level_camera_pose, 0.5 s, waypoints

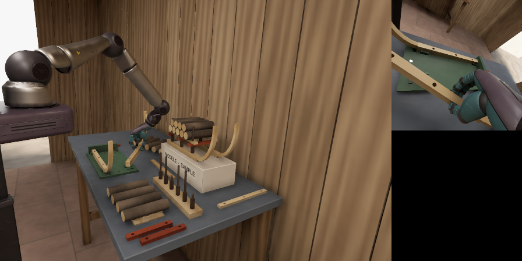R -268 390 1133, 0 100 0, -100 0 0, 12, tips 15 33 124, 24 60 125, 6 60 125, -10 41 57, -22 41 51. Base. Camera 465, 1 24 97, 100 -4 0
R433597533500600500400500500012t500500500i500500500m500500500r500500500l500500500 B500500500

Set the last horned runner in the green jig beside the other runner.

R432590532500600499408500539000t503524490i498486495m500488494r499500500
